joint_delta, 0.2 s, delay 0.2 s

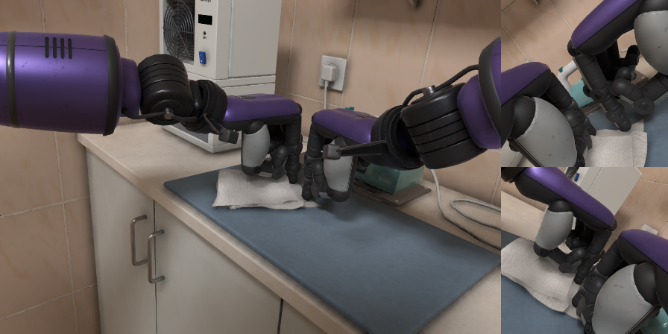R joints -52 132 36 107 4 -20 118, 912 -336 874, 37 22 -90, 87 26 41, 0, tips 37 77 141, 31 77 215, 11 76 130, -17 70 116, -39 68 105. L joints 89 -1 -91 61 -131 25 -137, 975 -295 875, 29 -37 -88, -65 60 -47, 0, tips 37 -77 140, 30 -84 218, 10 -76 130, -18 -70 115, -39 -68 104. Torso joints 342. Camera 169 -255 1204, 93 5 -37, 8 -99 7

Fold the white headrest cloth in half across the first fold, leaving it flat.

R499501498500501502500500t500500500i501494497m499500500r500501500l500500500 L504497493481523487481500t500500500i500501499m500500500r500500500l500500500
